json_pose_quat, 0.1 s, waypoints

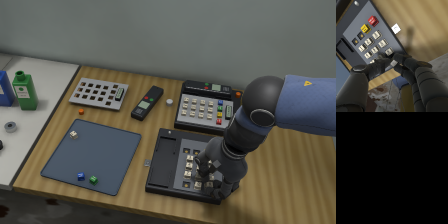R 564 -214 70, 12 16 -98, -56 -80 -20, 6, tips 0 -15 177, 15 13 178, -15 15 179. Base. Camera 64 -184 806, 69 14 -71, 25 -97 6
{"arm": {"position": [0.564, -0.214, 0.070], "rotation": [0.095, -0.949, 0.298, -0.035], "gripper": 0.006, "thumb": [0.000, -0.015, 0.177], "index": [0.015, 0.013, 0.178], "middle": [-0.015, 0.015, 0.179]}, "base": [0.000, 0.000, 0.000]}

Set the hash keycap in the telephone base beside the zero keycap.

{"arm": {"position": [0.564, -0.214, 0.071], "rotation": [0.094, -0.949, 0.301, -0.032], "gripper": 0.000, "thumb": [0.000, -0.011, 0.175], "index": [0.015, 0.011, 0.177], "middle": [-0.015, 0.011, 0.178]}, "base": [-0.001, 0.000, 0.000]}
